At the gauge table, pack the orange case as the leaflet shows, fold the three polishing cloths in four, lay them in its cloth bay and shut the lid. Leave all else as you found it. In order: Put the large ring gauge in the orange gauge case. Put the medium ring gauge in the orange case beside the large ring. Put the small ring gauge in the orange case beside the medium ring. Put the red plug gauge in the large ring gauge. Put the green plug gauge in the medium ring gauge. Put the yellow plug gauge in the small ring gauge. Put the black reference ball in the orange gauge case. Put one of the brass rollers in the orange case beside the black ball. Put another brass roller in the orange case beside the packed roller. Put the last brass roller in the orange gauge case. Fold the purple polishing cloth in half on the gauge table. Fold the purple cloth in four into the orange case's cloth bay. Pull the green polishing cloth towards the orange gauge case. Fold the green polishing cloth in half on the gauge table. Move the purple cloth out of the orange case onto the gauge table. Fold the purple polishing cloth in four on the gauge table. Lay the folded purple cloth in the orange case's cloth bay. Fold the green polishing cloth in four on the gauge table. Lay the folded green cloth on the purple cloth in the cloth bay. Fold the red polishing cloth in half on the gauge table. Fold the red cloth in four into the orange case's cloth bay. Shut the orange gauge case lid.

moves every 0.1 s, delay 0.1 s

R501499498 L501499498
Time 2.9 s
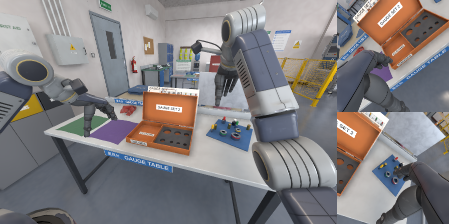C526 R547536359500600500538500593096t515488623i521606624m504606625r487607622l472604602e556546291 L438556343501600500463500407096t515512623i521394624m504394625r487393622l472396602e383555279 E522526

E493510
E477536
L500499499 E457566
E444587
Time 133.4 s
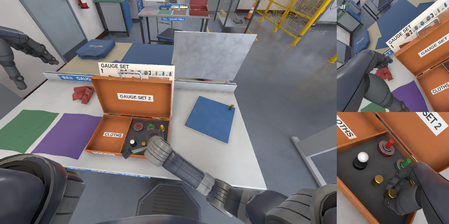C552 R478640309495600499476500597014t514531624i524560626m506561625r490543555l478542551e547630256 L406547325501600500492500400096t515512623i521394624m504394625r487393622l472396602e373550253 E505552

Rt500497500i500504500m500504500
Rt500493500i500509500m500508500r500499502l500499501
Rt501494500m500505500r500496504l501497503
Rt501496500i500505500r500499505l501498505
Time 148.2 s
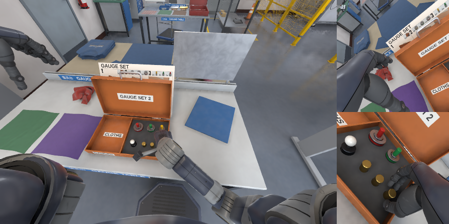C552 R488640308498600500476499597029t515525625i524569626m506568625r490540562l479540558e552632249 L406547325501600500492500400096t515512623i521394624m504394625r487393622l472396602e373550253 E505552

Rr500500502
Rr500500502
Rr500500502
Rr500500502l501500501
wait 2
R501489499t500493500i500507500m500508500
R502478499
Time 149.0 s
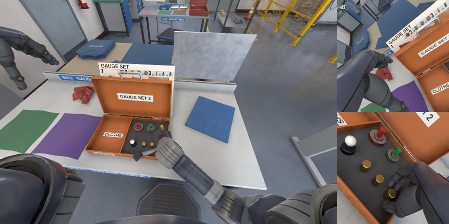C552 R488639308499600500476499597029t515525625i524569626m506569625r490540566l479539560e551632250 L406547325501600500492500400096t515512623i521394624m504394625r487393622l472396602e373550253 E505552

R505471499
R510469500
R521471502
R533475505500500499500
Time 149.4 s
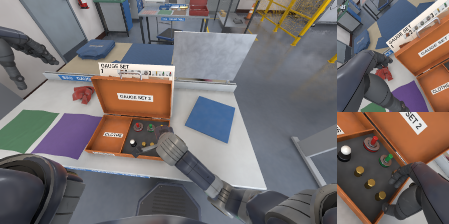C552 R490628308498600501476499597043t515518625i524576626m506576625r490540566l479539560e549630257 L406547325501600500492500400096t515512623i521394624m504394625r487393622l472396602e373550253 E505552

R540478506
R543480507
R542483507e508498508
R537486506
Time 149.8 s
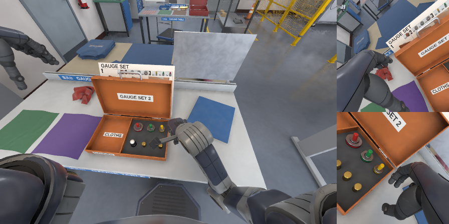C552 R506618311499600501476499597043t515518625i524576626m506576625r490540566l479539560e550630259 L406547325501600500492500400096t515512623i521394624m504394625r487393622l472396602e373550253 E505552

R528489504
R518492503e506497508
R512493503501500500500e520494515
R513495502e535490517
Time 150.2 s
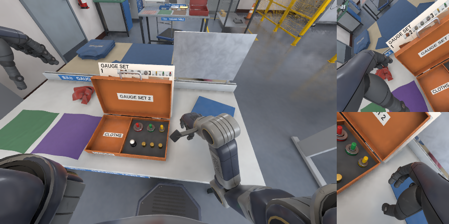C552 R519613314499600501476499597043t515518625i524576626m506576625r490540566l479539560e556628264 L406547325501600500492500400096t515512623i521394624m504394625r487393622l472396602e373550253 E505552

R516496502499501499500e536490516
R520495503e531489512
R528491505e531490507
R536488506e532489503
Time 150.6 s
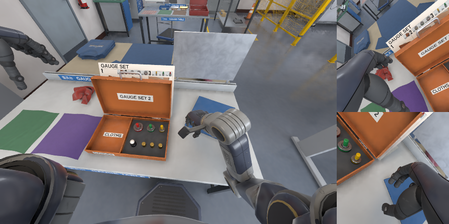C552 R525611315500600500476500597043t515518625i524576626m506576625r490540566l479539560e567625269 L406547325501600500492500400096t515512623i521394624m504394625r487393622l472396602e372550253 E505552

R540488507e528491499
R541489509e525492497
R541490510e531489494
R540492509e536486489
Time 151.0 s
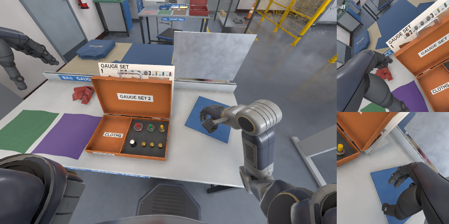C552 R542606319500600500476500597043t515518625i524576626m506576625r490540566l479539560e580621269 L406547325501600500492500400096t515512623i521394624m504394625r487393622l472396602e372550253 E505552

R536495507e534486486
R530496506e528487486
R523497505e522489488
R515499503e515492491
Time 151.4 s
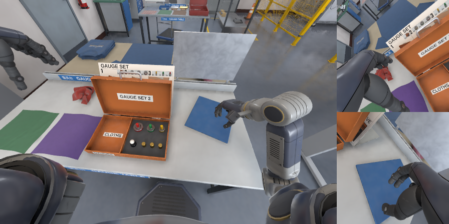C552 R557604323500600500476500597043t515518625i524576626m506576625r490540566l479539560e594615263 L406547325501600500492500400096t515512623i521394624m504394625r487393622l472396602e372550253 E505552

Re507496496
hold
R500499499
hold
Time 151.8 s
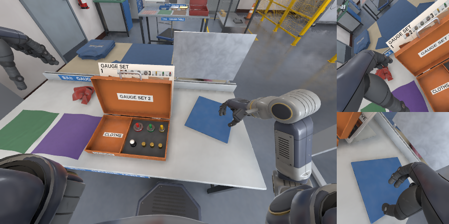C552 R561603324500600500476500597043t515518625i524576626m506576625r490540566l479539560e598612261 L406547325501600500492500400096t515512623i521394624m504394625r487393622l472396602e372550253 E505552

B500501500
R501500499 B499504500
B498510500
B498516500
B497522500
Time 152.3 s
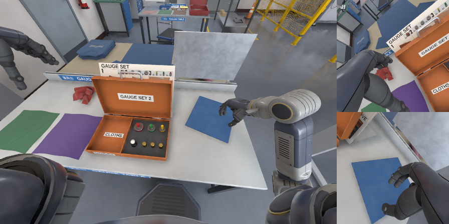C552 R561604324499600500476500597043t515518625i524576626m506576625r490540566l479539560e597612261 L406547325500600500492500400096t515512623i521394624m504394625r487393622l472396602e371550253 E505552

B496528500
B495533499
B495538499
B494542500
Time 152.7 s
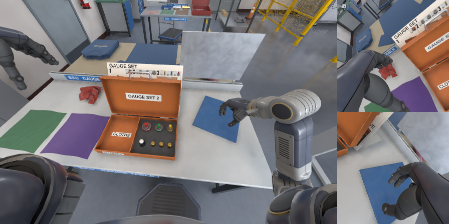C552 R561603324500600500476500597043t515518625i524576626m506576625r490540566l479539560e598612261 L406547325501600500492500400096t515512623i521394624m504394625r487393622l472396602e372550253 E505552

B493547500
B492551499
B492555499
B492558499
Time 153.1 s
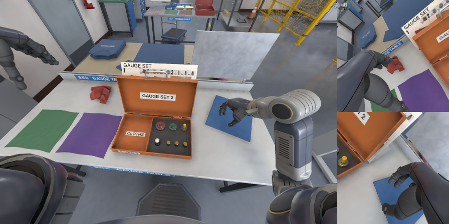C552 R561603324500600500476500597043t515518625i524576626m506576625r490540566l479539560e598612261 L406547325501600500492500400096t515512623i521394624m504394625r487393622l472396602e372550253 E505552

B492561499
B491564499
B491565500
B491567500
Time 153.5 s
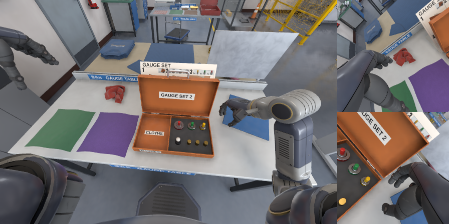C552 R561603324500600500477500597043t515518625i524576626m506576625r490540566l479539560e598612261 L406547325501600500492500400096t515512623i521394624m504394625r487393622l472396602e372550253 E505552

B490568499
B490568499
B490568499
B490568499
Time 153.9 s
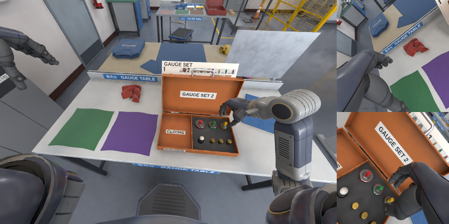C552 R561603324500600500477500597043t515518625i524576626m506576625r490540566l479539560e598612261 L406547325501600500492500400096t515512623i521394624m504394625r487393622l472396602e372550253 E505552

B491567499
B491565499
B491562499
B491560500
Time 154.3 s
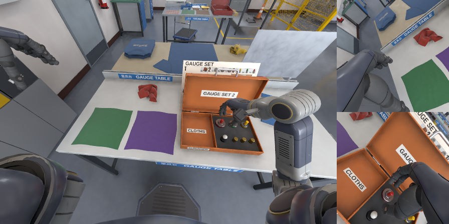C552 R561603324500600500477500597043t515518625i524576626m506576625r490540566l479539560e599612261 L406547325501600500492500400096t515512623i521394624m504394625r487393622l472396602e373550253 E505552

B492557500
B492554499
B493550499
B494546500
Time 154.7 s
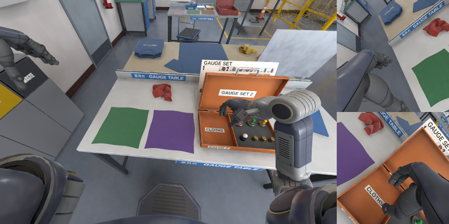C552 R561603324500600500477500597043t515518625i524576626m506576625r490540566l479539560e599612261 L406547325501600500492500400096t515512623i521394624m504394625r487393622l472396602e373550253 E505552

B494541500
B495536499
B496531499
B496526500
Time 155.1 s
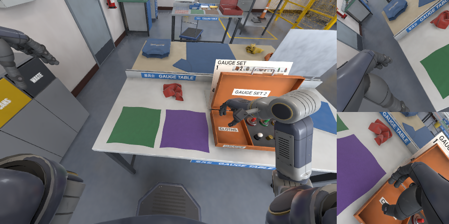C552 R561603324500600500477500597043t515518625i524576626m506576625r490540566l479539560e597612261 L406547325501600500492500400096t515512623i521394624m504394625r487393622l472396602e371550253 E505552

B497520500
B498514500
B499509500
hold
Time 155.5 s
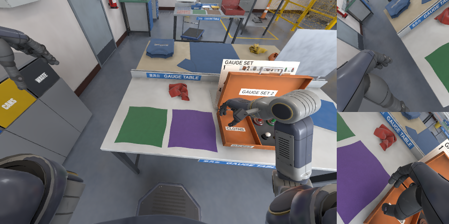C552 R562603324500600500477500597043t515518625i524576626m506576625r490540566l479539560e599612261 L406547325501600500492500400096t515512623i521394624m504394625r487393622l472396602e373550253 E505552

hold
hold
hold
hold
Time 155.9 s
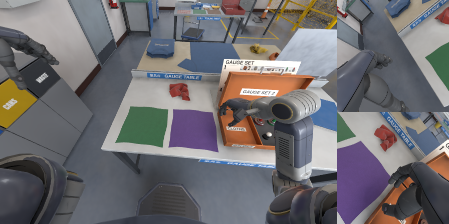C552 R561603324500600500477500597043t515518625i524576626m506576625r490540566l479539560e598612261 L406547325501600500492500400096t515512623i521394624m504394625r487393622l472396602e372550253 E505552

hold
Rt500498500i500502500
Rt500492501i500510501m500505501r500499505l500499501
Rt500481501i499518501m500516502r499503528l501497516
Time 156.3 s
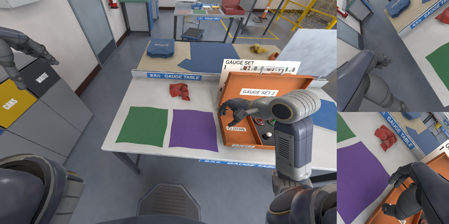C552 R561603324500600500476500597044t515518625i524576626m506576625r490540566l479539560e598612261 L406547325501600500492500400096t515512623i521394624m504394625r487393622l472396602e372550253 E505552

Rt500475499i498525499m499523501r496530552l498511539
Rt500478497i497518498m498523499r495561549l493544546
Ri498511497m498516498r496563528l492563528
Ri499504499r501536506l493550507
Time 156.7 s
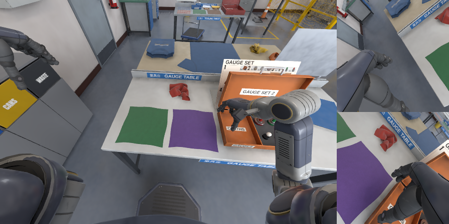C552 R561603324500600500477500597091t515494625i522601626m505598627r487564617l477548598e598612261 L406547325501600500492500400096t515512623i521394624m504394625r487393622l472396602e372550253 E505552

Ri500503499r502516498l499528493
Rl500511495
Rt500505501i500495501m500497500r500500499l501492503 L501500499t500498501i500502501m500502500r500503500l500502501
R500502501t500517501i500485501m500489500r500489500l501485506 L509503500500501500500t500490501i500510501m500511500r500511500l500508504
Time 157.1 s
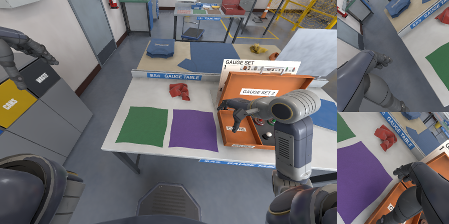C552 R561603324500600500477500597096t515488623i521606624m504606625r487605622l472602603e598612261 L406547325501600500492500400096t515512623i521394624m504394625r487393622l472396602e372550253 E505552

R500504503t500517501i500484501m500487500r500488500l501494503 L519507502500503500500t500489501i500511501m500512500r500512500l500508504
R499507504t500515501i500488500m500488500r500488500l500497502 L530512505500504500500t500487500i500513500m500512500r500512500
R499510506t500514500i500488500m500488500r500489500l500493501 L539516507500505500500t500488500i500511500m500512500r500512500l501505503e502500517
R499511507500501500500t500508500i500488500m500488500r500488500l500491501 L542518507500505500500t500487500i500512500m500512500r500512500l501512503e503499519
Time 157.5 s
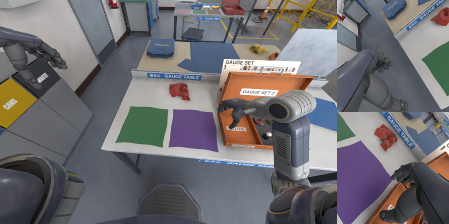C552 R561605325500600500476500597071t515505624i521590625m504594625r487593622l472593608e597613260 L414550326501600500488500401080t515501624i521406625m504406625r488405622l472403606e373551257 E505552

R499511506t500507500i500494500m500488500r500488500 L541519507501505500500t500487500i500512500m500512500r500512500l500511503e503502520
R499510506t500504500i500495500m500495500r500495500l500496500 L539521506501505500500t500497500i500501500m500501500r500505500l500508501e504503521
R499510506m500495500r500496500l500496500 L538522506500505500500t500487499i500505500m500502500r500504500l499504499e504502521
R499511506t500501500m500499500r500498500 L538522506500505500500t500497500m500504500r500503500l499497498
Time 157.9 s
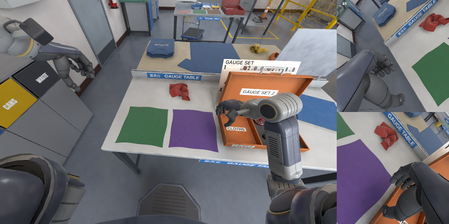C552 R560610329500600500477500597050t515515624i521580625m504580625r487580622l472583609e595616259 L432559330500600500480500402053t515487624i521419625m504418625r488419622l473418611e374551265 E505552

R499511506500501500500 L537522505500505500500m500505500l499502498
R499511505t500502500i500498500m500499500 L536523505501504499500t500501500i500501500m500501500l500500499
R499511504t500501500i500499500 L535524505501504499500t500501500i500501500m500502500l500503500
R499511504t500504500i500498500 L534525505500504500500l500501500e511501525
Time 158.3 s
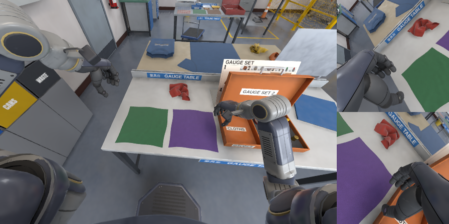C552 R559616332500600500478500598046t515517624i521577625m504579625r487578622l472580609e592618257 L450571333500600500473500404047t515483624i521422626m504421625r488422622l472419609e378553279 E505552

R499511504t500499500i500501500m500499500 L533526504500504500500e512501524
R500511504t500499500 L532526504501503500500e512505524
R500511503 L531526504501503500500e515506525
R500512502 L530527504500503500500e516508525
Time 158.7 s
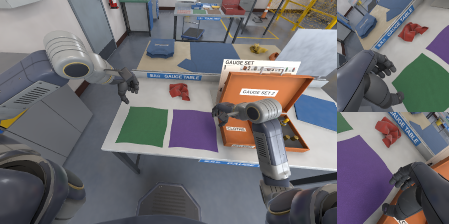C552 R559621334500600500478500598045t515517624i521577625m504578625r487578622l472580609e590620255 L463582335500600500468500405046t515483624i521423626m504423625r488422622l472420609e382553287 E505552

R500511502 L530528504500503499500e518509524
R500511501501501500500 L529528503e517510523
R500512500e495503495 L528528503501502500500e519510522
R500512501e495504494 L527529503501502500500e520512521
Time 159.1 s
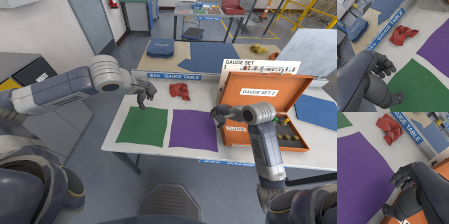C552 R559626335500600500479500598046t515517624i521577625m504577625r487578622l472580609e587622253 L476594337500600499464499407046t515483624i521423626m504423625r488422622l472420609e390557298 E505552

R500511501e493504495 L526530503500502500500e520514519
R500512500 L526530502e522515518
R500512500 L525530502501501500500e521516516
R500512500 L524530502e521517514
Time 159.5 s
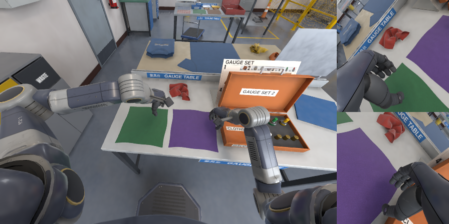C552 R559632336500600500479500598046t515517624i521577625m504577625r487578622l472580609e583625248 L490610339500600499461499408046t515483624i521423626m504423625r488422622l472420609e402564308 E505552

R500512500 L523530501500501500500e520517512
R500512500 L523531501e521517511
R500512500 L522532501e521518509
R500513499 L521533501e520519507
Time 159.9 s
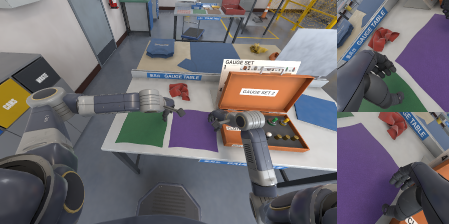C552 R559637336500600500479500598046t515517624i521577625m504577625r487578622l472580609e581626247 L499622340500600499460499408046t515483624i521423626m504423625r488422622l472420609e409570313 E505552

R500512499 L519535501501500499500e519521504
R500511499 L516534500e517520502
R500510500 L514530500
R500508500 L510523500
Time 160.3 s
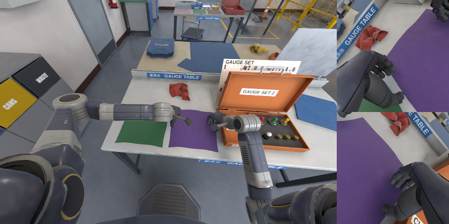C552 R559643336500600500479500598046t515517624i521577625m504577625r487578622l472580609e577628244 L507637341500600500460500408046t515483624i521423626m504423625r488422622l472420609e418578315 E505552

R500505499 L507516499
L504508499
R499500499
L499500499
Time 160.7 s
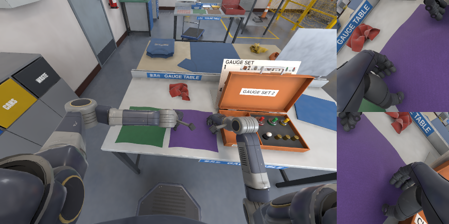C552 R559645336500600500479500598046t515517624i521577625m504577625r487578622l472580609e575629242 L511645341500600500460500408046t515483624i521423626m504423625r488422622l472420609e422583315 E505552

hold
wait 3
R499499499 L500498499
hold
hold
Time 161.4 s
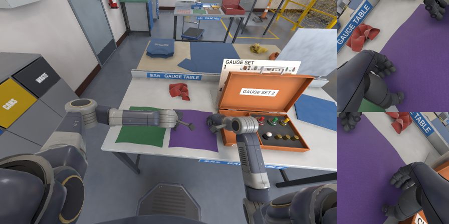C552 R559645336500600500479500598046t515517624i521577625m504577625r487578622l472580609e575629243 L511645341500600500460500408046t515483624i521423626m504423625r488422622l472420609e421583315 E505552

L499500499
hold
R500500499
R500501499 L500501499
R499503499 L500502499
R499503499 L500503499
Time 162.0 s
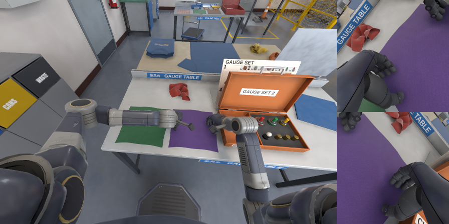C552 R559646336500600500479500598046t515517624i521577625m504577625r487578622l472580609e575629242 L511646341500600500460500408046t515483624i521423626m504423625r488422622l472420609e421583314 E505552

L499503499
R500501499 L499503499
L500503499
R500502499 L500503499
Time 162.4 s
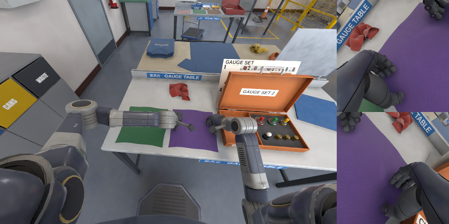C552 R559646337500600500479500598046t515517624i521577625m504577625r487578622l472580609e574629242 L511647341500600500460501408046t515483624i521423625m504423625r488422622l472420609e421584314 E505552

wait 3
Rt501499500
Lt500500501
hold
hold
Rt500504500i500495500m500495500r500495500l500494500 Lt500495500i500505500m500505500r500505500l500504500
R500503499
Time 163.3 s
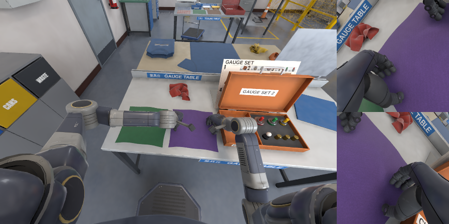C552 R559646337500600501479499598046t515517624i521577625m504577625r487578622l472579609e574629243 L511647341500600500460500408045t515483625i521423625m504423625r488422622l472420609e422584315 E505552

Ri500495500r500495500 Lt500494500i500505500m500505500r500505500l500504500
R500502500t500504500i500495500m500495500r500495500l500495500 L499502500i500505500m500505500r500505500l500505500
Ri500495500m500495500r500495500l500495500 Lt501494500i500506500m500505500r500505500l500505500
Rt500504500i500495500m500495500r500495500l500495500 L499503500t501494500i500506500m500505500r500505500l500505500
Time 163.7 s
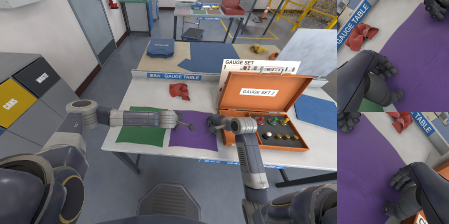C552 R559646337500600501479499598036t515520624i521571626m504570625r487570622l472571609e574629243 L511647341500600500460500408034t514479625i521429626m504430625r488430622l472427609e422584315 E505552

Rt500504500i500494500m500495500r500494500l500495500 Lt501494500i500506500m500505500r500505500l500505500
Rt500504500i500494500m500495500r500494500l500495500 Lt501494500i500506500m500505500r500505500l500505500
Rt501505500i500494500m500495500r500494500l500495500 Lt501494500i500507500m500505500r500505500l500505500
Ri500493500m500495500r500494500l500495500 Lt500493500i500507500m500505500r500505500l500506500
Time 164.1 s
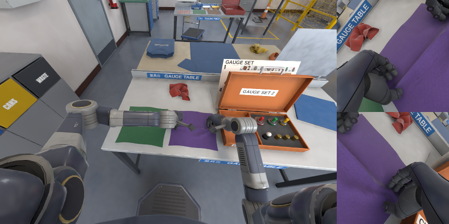C552 R559646337500600501479499598028t515523624i521567626m504565625r487564622l472566609e574629243 L511647341500600500460500408024t515474625i521434626m504435625r488435622l472432609e422584315 E505552

Rt500505500i500493499m500495500r500494500l500495500 Lt500493499i500508499m500505500r500505500l500506500
Rt500505500i499492499m500495500r500494500l500495500 L499502499t500493499i499508499m500505500r500505500l500506500
Rt500505500i499493499m500495500r500494500l501495500 L498503499t500494500i499508499m500505500r500505500l500506500
Rt500505500i499494500m500495500r500494500l501495500 Li499507499m500505500r500505500l501506500
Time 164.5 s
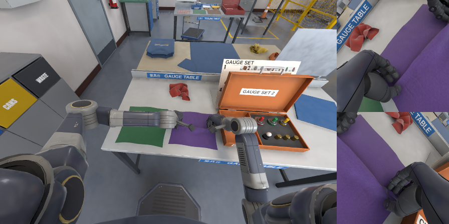C552 R559646337500600501479499598017t515528624i521560625m504559625r487557622l472560609e574629242 L511647341501600500460501408010t515467624i521442626m504441625r488441622l472440609e422584314 E505552

R501502499t500505500i500495500m500495500r500494500l500495500 Lt500496500i500506500m500505500r500505500l501506500
Rt500505500i500495500m500495500r500494500l500495500 Lt500494500i500506500m500506500r500506500l500506500
Rt500505500i500494500m500495500r500494499l500495500 Lt500494500i500505500m500506500r500506500l500506500
Rt500506500i500494500m500495500l500495500 Lt500493499i500506498m500506499r500506500l500505500
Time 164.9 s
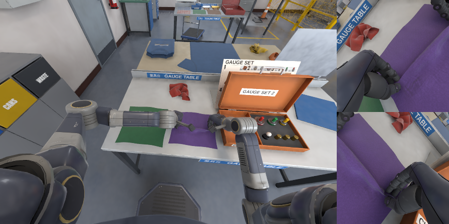C552 R559646337500600501479499598005t515533625i521553626m504553626r487549622l472553609e574629243 L511646341501600500460500408001t515464626i521447626m504448626r488448622l472448610e422584315 E505552

Rt500506500i500494499m500495500l500496500 Lt500493498i500505498m500502499r500505500
Rt500506500i500495499m500495500 Lt501481493i499511496m500505497
Rt500505499i500498499m500498499 Lt502471488i498515494m500506496
Rt501517494i499491496m500495497 L500502499t503466485i498517492m501508496
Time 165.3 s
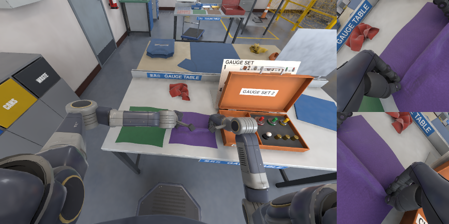C552 R559646337500600501479499598000t515535625i521550625m504550626r487547621l472549609e574629243 L511646341500600500460500408000t516463625i521450626m504450625r488453622l472451610e422584315 E505552

Rt503528489i498486494m501491496 L500502500
Rt504533486i498484493m501490495 L500503500
hold
hold
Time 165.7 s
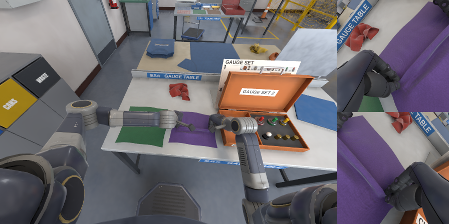C552 R559646337500600501479499598000t515537625i522548625m504549626r487547621l472549609e574629243 L511647341500600500460500408000t515461625i521449626m505451625r488453622l472451610e422585315 E505552

hold
Rt504531486m501490495
hold
R500503500
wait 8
R500503499
hold
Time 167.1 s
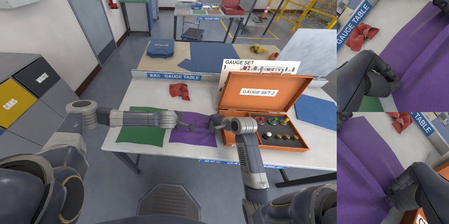C552 R559646337500600501479499598000t514537625i521548625m505549626r487547621l472549609e574629243 L511647341500600500460500408000t515461625i521449626m505451625r488453622l472451610e422585315 E505552

hold
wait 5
R500497500499500500500 L499497500
R500491500 L499491500
R500484499 L500484500
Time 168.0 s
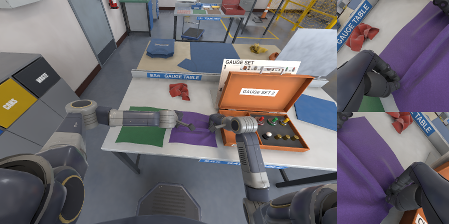C552 R559645337500600500479500598000t514537625i521548625m505549626r487547621l472549609e575628243 L511645341500600500460500408000t515461625i521449626m505451625r488453622l472451610e422584314 E505552

R500479498 L500479498
R499477498 L499477498500500501500e500486505
R499477499 L499477499e500485505
R500478500 L500477500e500487504
